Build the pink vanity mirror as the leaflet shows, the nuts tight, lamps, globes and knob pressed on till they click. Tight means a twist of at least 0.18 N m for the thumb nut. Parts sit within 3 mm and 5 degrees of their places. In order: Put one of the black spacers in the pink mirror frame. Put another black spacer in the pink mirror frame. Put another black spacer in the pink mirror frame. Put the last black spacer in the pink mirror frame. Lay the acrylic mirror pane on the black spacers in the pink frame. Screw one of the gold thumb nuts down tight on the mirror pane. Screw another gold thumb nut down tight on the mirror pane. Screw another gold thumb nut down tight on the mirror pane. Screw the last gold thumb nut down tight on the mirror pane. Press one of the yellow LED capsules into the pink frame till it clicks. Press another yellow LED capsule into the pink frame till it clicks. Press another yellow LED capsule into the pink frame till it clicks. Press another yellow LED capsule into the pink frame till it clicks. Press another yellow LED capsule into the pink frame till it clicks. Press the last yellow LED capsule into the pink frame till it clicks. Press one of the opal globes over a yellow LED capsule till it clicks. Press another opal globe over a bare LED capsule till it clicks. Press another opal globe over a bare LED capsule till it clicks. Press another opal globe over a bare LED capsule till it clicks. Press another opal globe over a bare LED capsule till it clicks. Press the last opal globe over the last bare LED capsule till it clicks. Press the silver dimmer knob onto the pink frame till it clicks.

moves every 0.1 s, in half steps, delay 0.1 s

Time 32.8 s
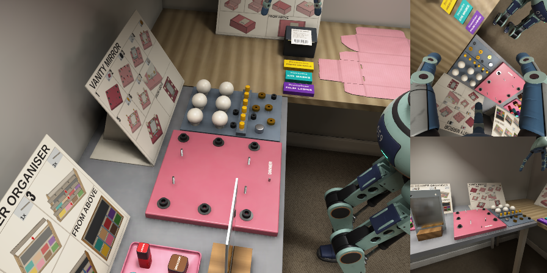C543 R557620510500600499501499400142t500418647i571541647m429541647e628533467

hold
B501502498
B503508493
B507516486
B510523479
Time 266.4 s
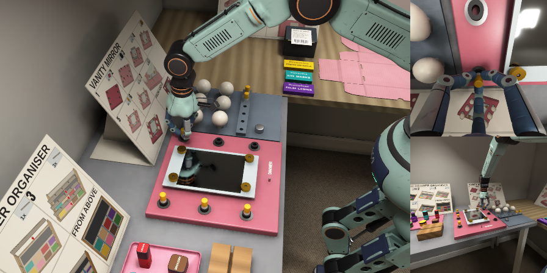C543 R484697464499600500433500425010t500487646i511506646m489506645e554586449

hold
R500510500t500508497i489494495m510494495
R500500500t500500501i500500501m501500500
R497498501t500498500i502501500m498501500
R499494502t500496499i503502499m497502499
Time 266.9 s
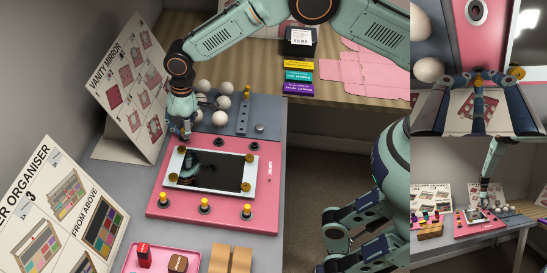C543 R484697464500600500433500425012t500486647i512506647m488507646e554586449

R500482500t500496499i503502499m497502499
R502466501t500501500i499499500m501500500
R509448510t500499500i501501500m499501500
R522438523t500499500i501501500m498501501
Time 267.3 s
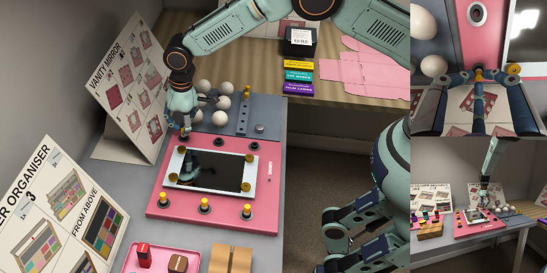C543 R484691465500600500434500425017t500483646i515508646m486508645e556583449

R544452543t500497500i502502500
R563478561t500498501
R574494573m498501501
R575502576
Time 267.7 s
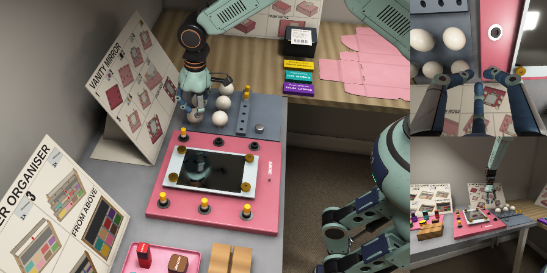C543 R495683475499600500433500425021t500481646i516509646m484509646e563573453

R574506573
R574510573
R574512573
R572514572501502498500
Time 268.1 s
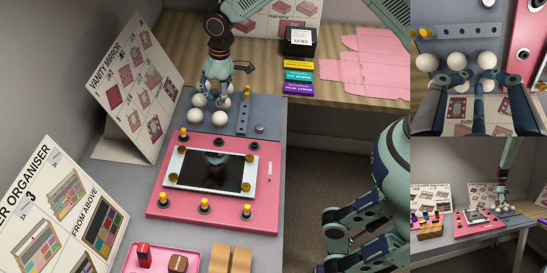C543 R511685491499600500433499425022t500481647i516509646m483510647e570566460

R574518573
R571520570
R566524564
R555524554
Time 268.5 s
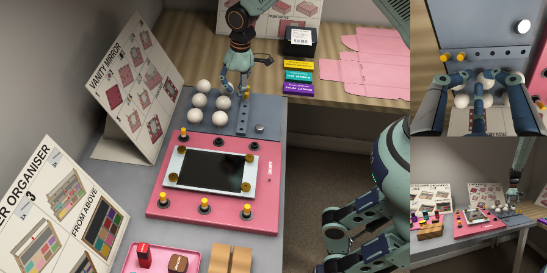C543 R527689507499600500433500426022t500481647i516509646m483510647e575564469

R535522538
R520520520
R510514508
hold
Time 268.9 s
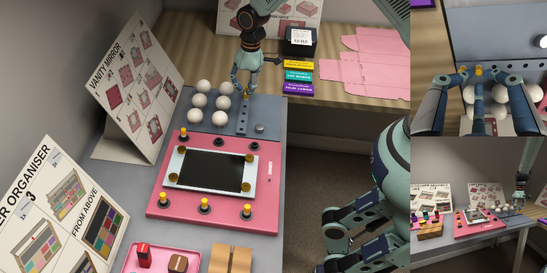C543 R534693514500600500433500426022t500481647i516509646m483510647e577566475

hold
hold
R498516499
R498532499
R500534500
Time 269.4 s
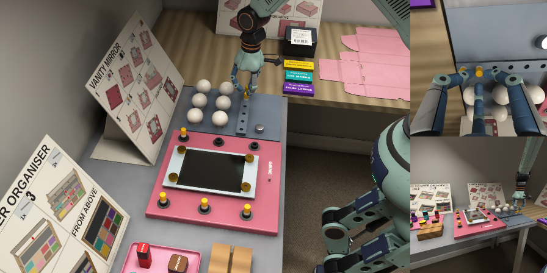C543 R534695514500600500433500426022t500481647i516509646m483510647e577567475

R501526498t500505500i497498501m504497500
R501514498
R500506500t500506500i496498500m505497500
Rt500506500i495497500m505497500
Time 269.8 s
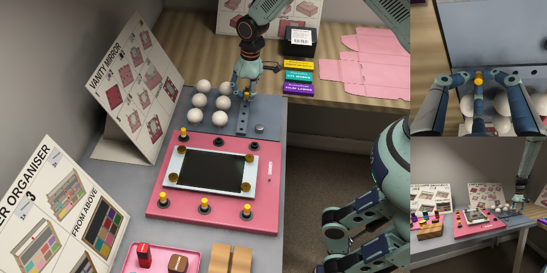C543 R534700514500600500433500426017t500484647i515508647m485508647e575570476

R500502500t500506500i497498500m505497500
Rt500503498i496498498m504498498
Rt500509495i488493493m511494493
R500500500498500499500t500514491i481489487m518490487
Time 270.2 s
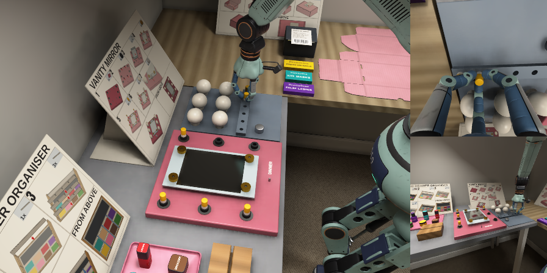C543 R534700514500600501433500426012t500487647i513508648m488507647e575570477

R500484500t500512494i485491491m514492491
R499468497t500511494
R492450482
R484442462
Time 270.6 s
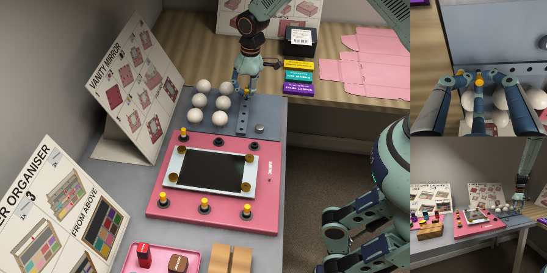C543 R534696513500600500433500426010t500488646i512507647m489506646e576569476

R473450439
R462466421i484491490m515492491
R458478409i485491491m514493492
R457484406500500500500
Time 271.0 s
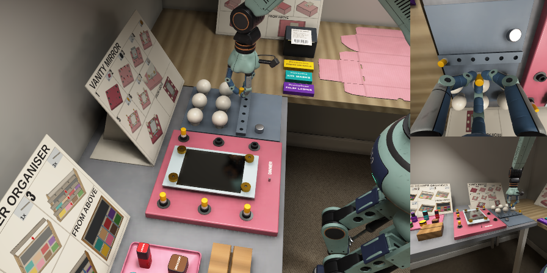C543 R527686499500600500433500426010t500488646i512507647m489506646e577561467

R457492406
R459496407
R458502409m514492491
R458508409m514493492
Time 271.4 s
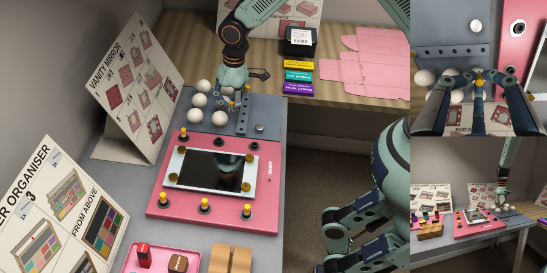C543 R518685478500600501433501426010t500488646i512507647m489506646e574560456

R463516419499498502500m514492491
R469522432m513493492
R480526455
R490526480
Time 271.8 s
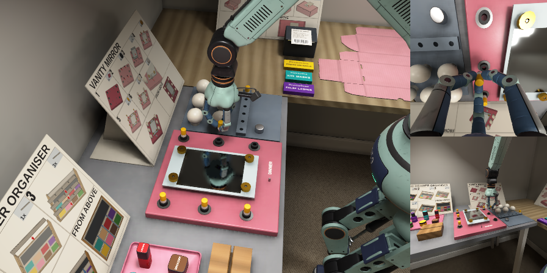C543 R510689462500600501433501425010t500488646i512507647m489506646e569562448

R496516494
hold
hold
hold
R500500500
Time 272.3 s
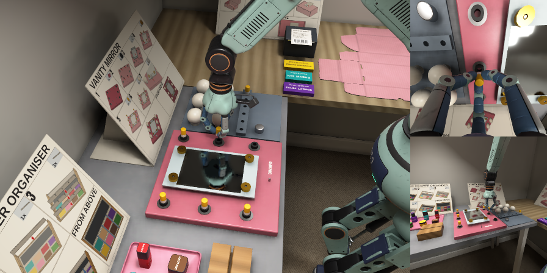C543 R510691460500600500433500426010t500488646i512507647m489506646e567565447

R500504500
R501508498
R501510498
R500510500
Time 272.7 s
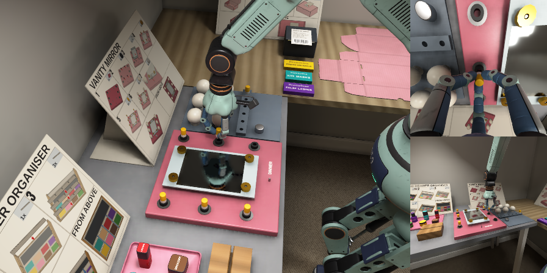C543 R510692460500600500433500426010t500488646i512507647m489506646e567565447

R500510500
R500512500
R500512500
R500510500i484490490m514492491
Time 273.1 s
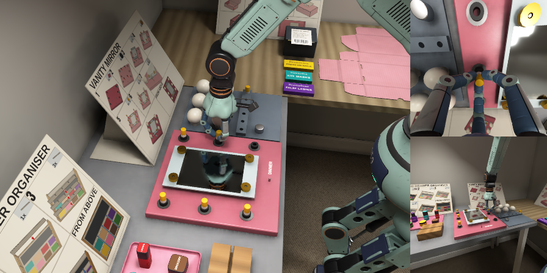C543 R510695460500600500433500426010t500488646i512507647m489506646e566567447

Ri485491491m513493493
hold
hold
R499506502
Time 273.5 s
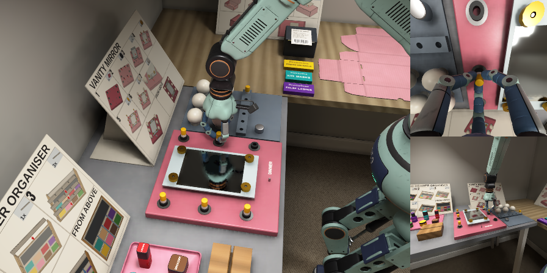C543 R510696460500600500433500426010t500488646i512507647m489506646e565567447

R499514502
R500520500
R500524500t500512494i483490490m515492491
R500524500t500514493i482490489m517490489
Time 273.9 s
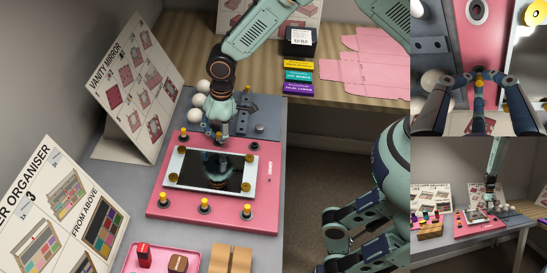C543 R510697460499600500433500426010t500488646i512507646m489506646e565568448

R500522500t500515492i480489488m519489488
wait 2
R500510500t500508497i489494495m510494495
R498500499t500500501i499500500m501500500
R498498499t500498500i502501500m498501500
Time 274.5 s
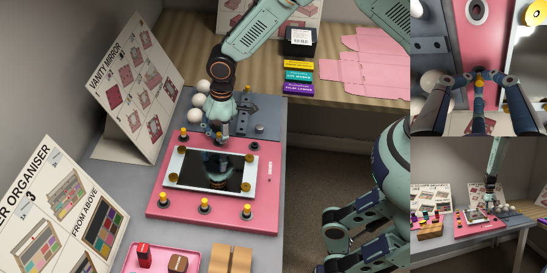C543 R510697460499600500433500426010t500488646i512507646m489506646e565568448

R497496501t500496499i503502499m497502499
R499482502t500496499i503502499m496502499
R501466503t500501500i499500500m501500500
R505448510t500499500i501501500m499501500
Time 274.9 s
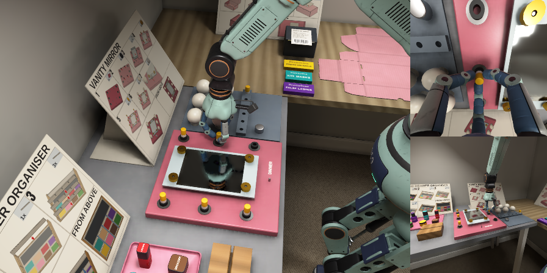C543 R509695460500600500433500426017t500484646i516509646m487507645e566567448

R510438525t500499500m499501500
R522454552t500497500m497501500
R533476580i501500500m497502501
R539494593499498497500i500500501
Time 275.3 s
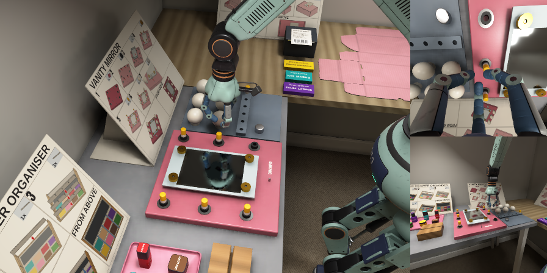C543 R512684466499600500433500426019t500482646i516509646m485508645e572560449

R540502597t500499500
R539508594
R539510593
R539514593
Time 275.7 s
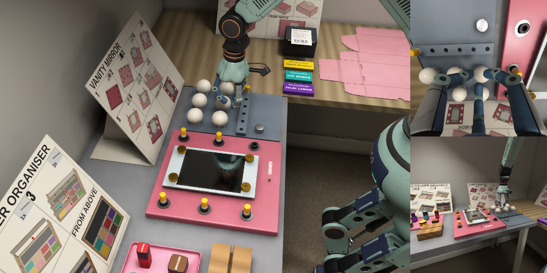C543 R520683487500600499434499425022t500481646i517509647m484510646e575560459

R539516594
R537518592
R539522593
R535524580
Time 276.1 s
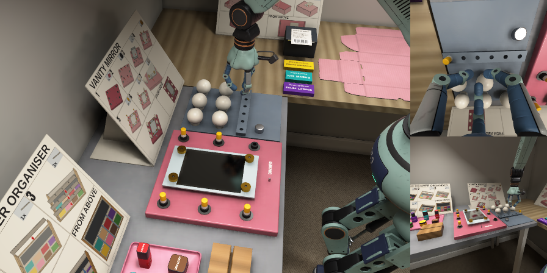C543 R529687507500600499434499425022t500481646i517509647m484510646e578563470

R528524570i500501500
R519522547
R511520527
R505512510
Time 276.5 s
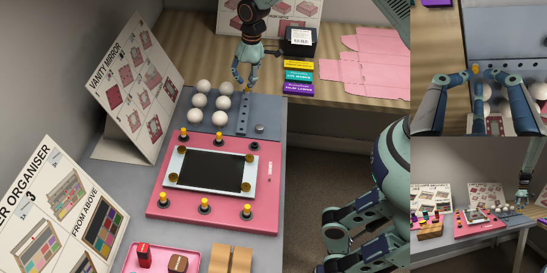C543 R535692522500600499434499425022t500481646i516510647m484510646e579568479

hold
hold
hold
R498516499
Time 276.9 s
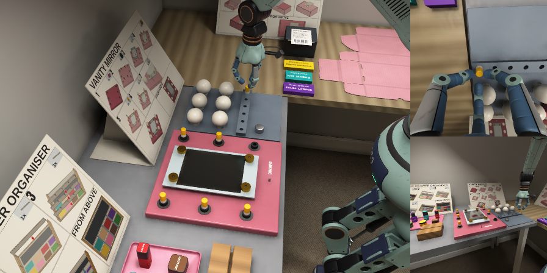C543 R536693523500600500434500425022t500481646i517510647m484510646e578569480

R499532497500498500500
R499534497
R498526499t500504501i496497500m503498501
R500516500
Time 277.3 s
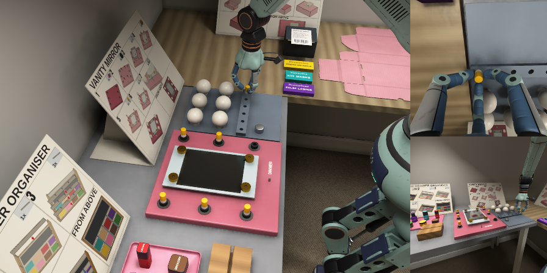C543 R536699523500600500435500424022t500481646i517510647m484510646e577572481

R500508500t500504500i496497500m504498500
R500502500t500506500i495497500m505497500
Rt500506500i495497500m505497500
Rt500501500i500500499m505497500
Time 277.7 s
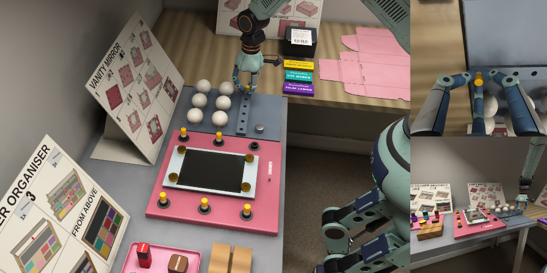C543 R536701523500600500435500424013t500485647i513507647m487507647e576573482

Rt500506496i492495495m507496495
R500500500t500512493i484491490m515491490
R500486500t500513493m514492490
R501466498
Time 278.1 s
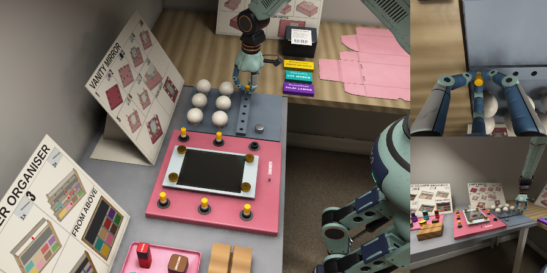C543 R536700523500600500435500424011t500486647i512507646m489506646e576573482

R501448485
R501436468
R500446441
R498462416i485490491
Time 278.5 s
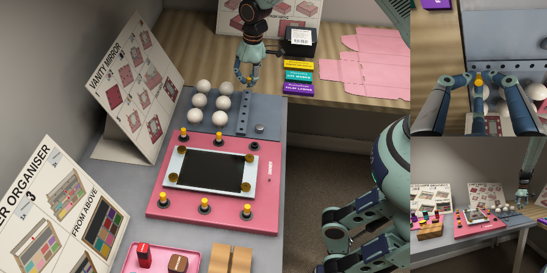C543 R536689518500600500435500424010t500487647i512507646m489506646e579566477

R498478404i486491491
R499488402500502500500i485490491
R500494400t500514493i483489489m516491490
R500498400t500512494i485490491m514492492
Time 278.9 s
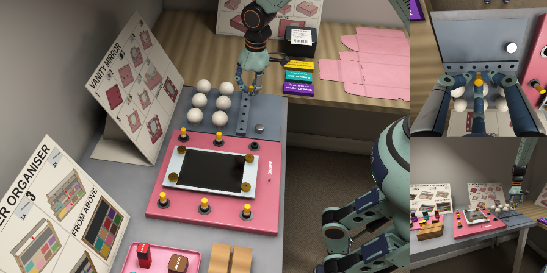C543 R535684497500600501434500425010t500487647i512507646m489506646e582557465

R499504402
R500508400i486491491m513493492
R500512398t500513493i484490490m515491491
R499514402498502499500t500512494i486491491m513493492
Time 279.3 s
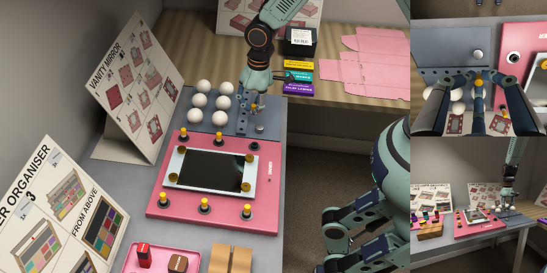C543 R535685476500600501434501425010t500487647i512507646m489506646e582553455

R499516413t500513493i484490490m515491491
R500520428t500512494i485490491m514492491
R499520449i486491492m513492492
R501518468
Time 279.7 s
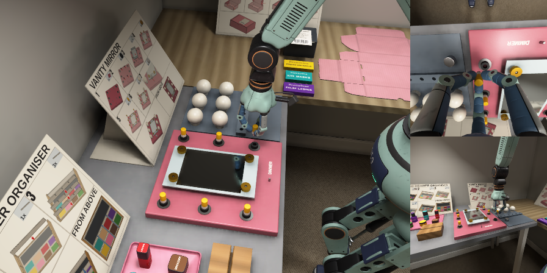C543 R535689458500600501433501426010t500487646i512507646m489506646e579552447

R500510487
R499504497497500501500
hold
hold
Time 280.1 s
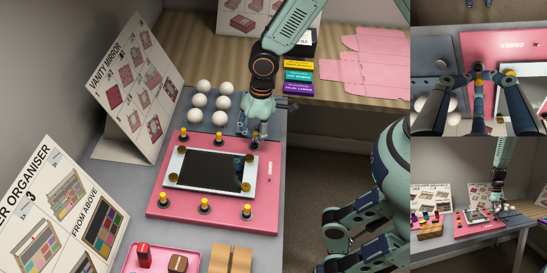C543 R535691455500600500433500426010t500487646i512507646m489506646e578553445

hold
R502502501
R503506503
R501510503
R500510500
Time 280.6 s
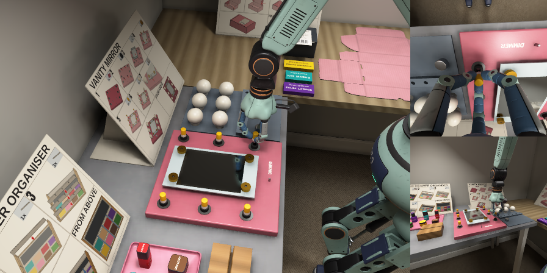C543 R535692455500600500433500426010t500487646i512507646m489506646e577554446

R500510500
R500512500
R500512500
R500510500
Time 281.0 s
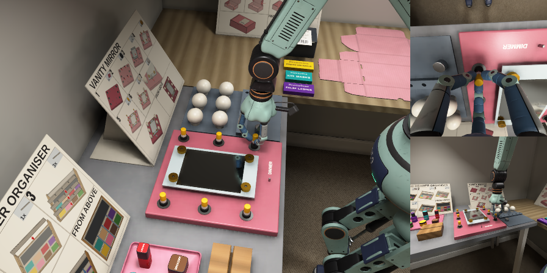C543 R535694455500600500433500426010t500487646i512507646m489506646e576555446

R500506500
hold
hold
R500508500
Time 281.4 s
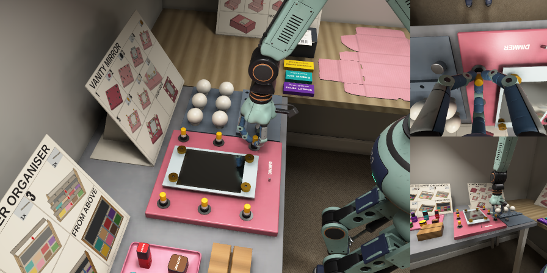C543 R536696455500600500433500426010t500487646i512507646m489506646e575556446

R500516500
R500518500
R500524500t500513493i484489490m515492491
R500524500t500514492i481489488m517490489
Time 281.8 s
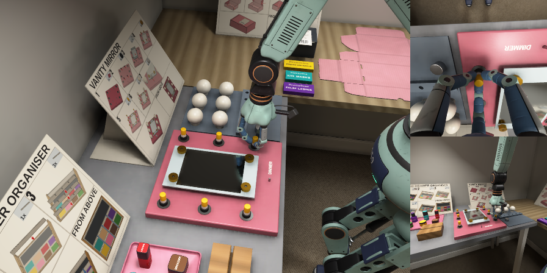C543 R536697455500600500433500426010t500487646i512507646m489506646e574557446

Rt500516492i480488487m518489488
hold
hold
R500510500t500508496i489494495m510494495
R499500502t500500499i499500500m501500500
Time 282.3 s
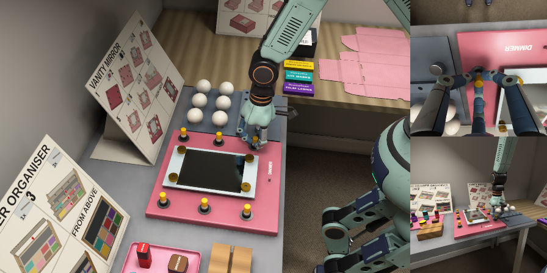C543 R536697455500600500433499426009t500487646i512506645m490506645e574557446

R499498502t500498500i502501500m498501500
R500494500t500496500i503502500m497502500
R500480500
R497464501t500500499i499500500m500500499
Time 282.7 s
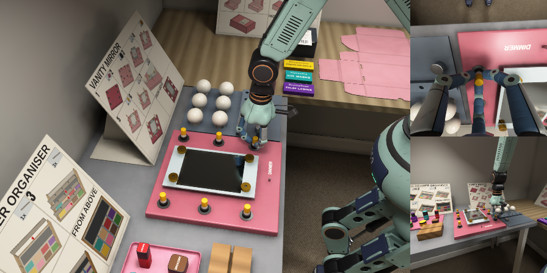C543 R536696455500600500433500426016t500484646i514508646m487508645e575557446

R492444510500504500500t500489500i510506500m489506500
R481432523501510498500t500481501i516509500m483510501
R460450547501516498500m483510501
R441482570500520500500m489506501
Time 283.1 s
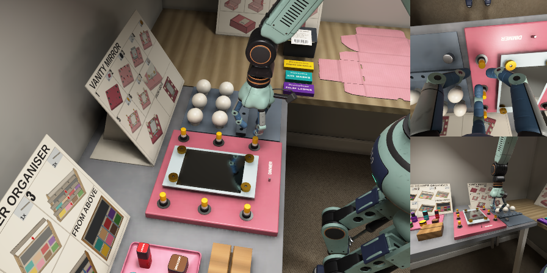C543 R532683459500600500429500429041t500470646i524514646m476514646e581551446

R431504581500522500500i505503500
R431514581500524500500
R438524573502524501500
R449530560502522501500
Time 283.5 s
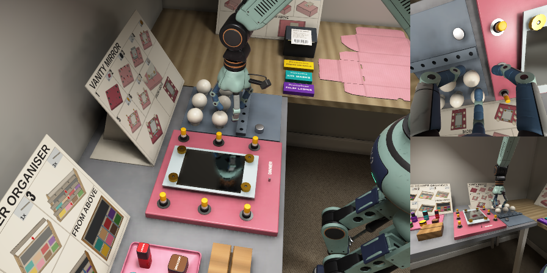C543 R518684476501600499418500442056t500464647i531518646m469518646e575558453

R464530540502518501500
R483524519501512503500
R494512506
R497504501
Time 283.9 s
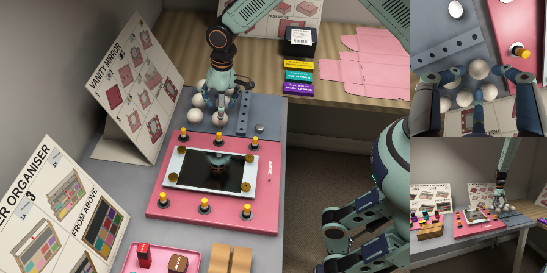C543 R511690484500600500412500452056t500464647i532518646m469518646e569567459

hold
hold
R500522500
R500544500
R499544497
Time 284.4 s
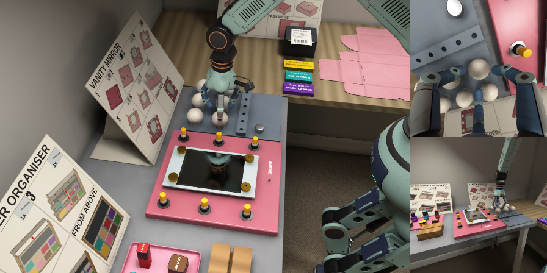C543 R511692484500600500412500452056t500464647i532518646m469518646e568568459

R498528499t500505500i496498500m504498500
R503514499
R502506501t500505500m504498500
R500502500t500505500i497498500m504498500
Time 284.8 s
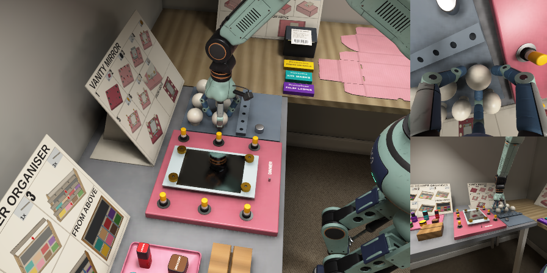C543 R511699484500600500412500452050t500467647i529517646m471517646e565572460

Rt500505500i497498500m504498500
Rt500500499i497498500m501499500
Rt500509497i490494497m510494496
R500498500t500518493i479488491m521487490
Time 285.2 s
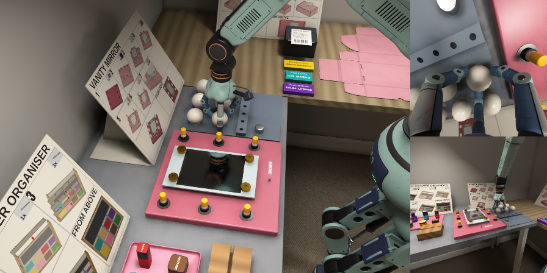C543 R511699484500600500412500452046t500470647i528516647m474516647e565572460

R500484500t500525489i471483484m529483483
R499464497m528484484
R492444482
R483436464t500522490
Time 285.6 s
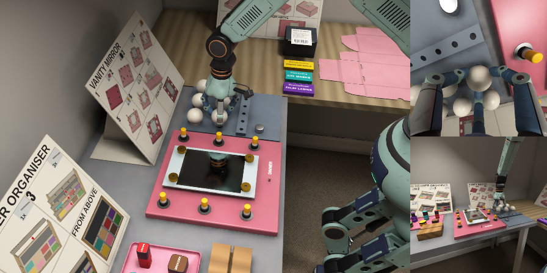C543 R511695483500600500412500452042t500472646i526515646m475515646e566570459

R469444438500498500500
R460458416500494500500
R454470403501490498500
R454480403501488498500
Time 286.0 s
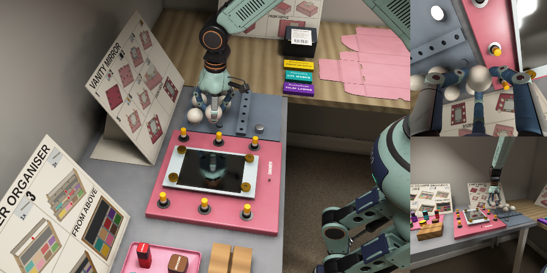C543 R505683471499600500413500450042t500472646i526515646m475515646e568564451

R455488401498486499500
R453490400497486501500
R452492402499486502500
R453494400500486500500
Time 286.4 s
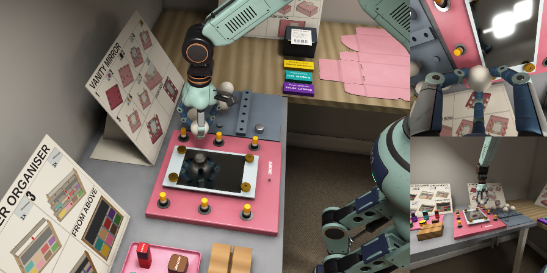C543 R495680449500600500419500442042t500472646i526515646m475515646e565567441

R455496401498486499500
R453500400497486501500
R452504402499486502500
R453506405500486500500
